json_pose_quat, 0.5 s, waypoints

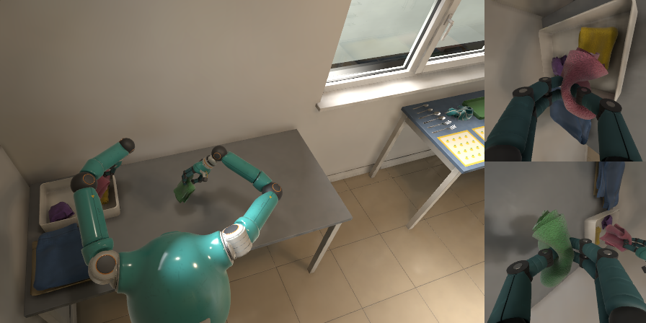R 465 -119 231, 2 66 -75, 3 75 66, 9, tips 0 -15 145, 12 11 147, -12 11 146. L 596 283 241, 4 68 -73, -4 -73 -68, 7, tips 0 14 145, 12 -10 147, -12 -10 147. Base. Camera -544 -18 1567, 61 -23 -76, -27 -96 7
{"right": {"position": [0.465, -0.119, 0.231], "rotation": [0.006, 0.019, 0.935, 0.354], "gripper": 0.009, "thumb": [0.000, -0.015, 0.145], "index": [0.012, 0.011, 0.147], "middle": [-0.012, 0.011, 0.146]}, "left": {"position": [0.596, 0.283, 0.241], "rotation": [0.364, -0.931, 0.027, -0.012], "gripper": 0.007, "thumb": [0.000, 0.014, 0.145], "index": [0.012, -0.010, 0.147], "middle": [-0.012, -0.010, 0.147]}, "base": [0.000, 0.000, 0.000]}

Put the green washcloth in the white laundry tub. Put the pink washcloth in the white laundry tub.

{"right": {"position": [0.464, -0.119, 0.232], "rotation": [0.007, 0.019, 0.935, 0.354], "gripper": 0.000, "thumb": [0.000, -0.002, 0.140], "index": [0.012, -0.001, 0.142], "middle": [-0.012, 0.000, 0.142]}, "left": {"position": [0.595, 0.283, 0.242], "rotation": [0.365, -0.931, 0.028, -0.013], "gripper": 0.000, "thumb": [0.000, -0.002, 0.139], "index": [0.012, 0.002, 0.141], "middle": [-0.012, 0.003, 0.141]}, "base": [0.007, 0.050, -0.003]}
